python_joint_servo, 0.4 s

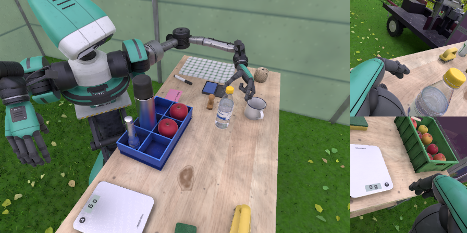R joints 125 62 -78 124 -93 95 -119, 440 -179 229, 0 0 -100, 100 0 0, 96, tips 15 -12 123, 21 106 124, 4 106 125, -13 107 122, -28 104 102. L joints 95 118 -83 90 150 -59 0, 390 552 157, 33 -78 -54, -92 -39 0, 96, tips 15 10 123, 24 -103 125, 7 -104 125, -10 -40 66, -22 -40 59. Torso joints 204. Camera 925 27 707, -65 28 -71, 40 92 0
right.servo_j([2.185, 1.086, -1.355, 2.162, -1.630, 1.650, -2.077])
right.gripper.move(0.096)
right.move_thumb(0.015, -0.012, 0.123)
right.move_index(0.021, 0.106, 0.124)
right.move_middle(0.004, 0.106, 0.125)
right.move_ring(-0.013, 0.107, 0.122)
right.move_little(-0.028, 0.104, 0.102)
left.servo_j([1.665, 2.056, -1.446, 1.576, 2.610, -1.021, 0.000])
left.gripper.move(0.096)
left.move_thumb(0.015, 0.010, 0.123)
left.move_index(0.024, -0.103, 0.125)
left.move_middle(0.007, -0.104, 0.125)
left.move_ring(-0.010, -0.040, 0.066)
left.move_little(-0.022, -0.040, 0.059)
torso.move(0.204)

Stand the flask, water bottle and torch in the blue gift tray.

right.servo_j([2.187, 1.086, -1.354, 2.162, -1.629, 1.652, -2.076])
left.servo_j([1.713, 2.069, -1.495, 1.577, 2.593, -1.012, 0.002])
left.move_index(0.023, -0.104, 0.125)
left.move_middle(0.006, -0.104, 0.125)
left.move_ring(-0.010, -0.040, 0.065)
left.move_little(-0.021, -0.040, 0.059)
